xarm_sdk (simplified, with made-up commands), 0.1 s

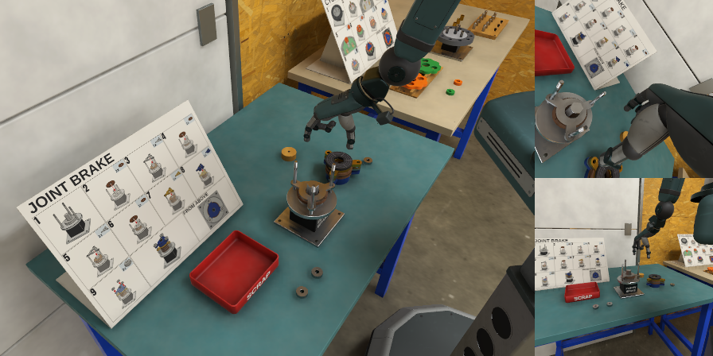R 271 433 201, 8 -2 -100, 36 93 1, 57, tips 15 -3 124, 15 96 125, 6 44 74. Base. Camera -464 643 790, 73 -7 -69, -10 -100 0
arm.set_servo_cartesian([271.3, 433.3, 201.0, 179.2, 4.9, 159.0])
arm.set_gripper_position(509)
arm.move_thumb(15.2, -2.6, 124.4)
arm.move_index(15.3, 95.9, 125.4)
arm.move_middle(6.3, 43.8, 74.3)
base.move(0.0, 0.0, 0.0)

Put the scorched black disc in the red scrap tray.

arm.set_servo_cartesian([315.0, 404.5, 195.1, 179.2, 5.2, 153.0])
arm.set_gripper_position(508)
arm.move_thumb(14.4, -2.2, 124.5)
arm.move_index(15.4, 95.9, 125.4)
arm.move_middle(6.3, 43.8, 74.4)
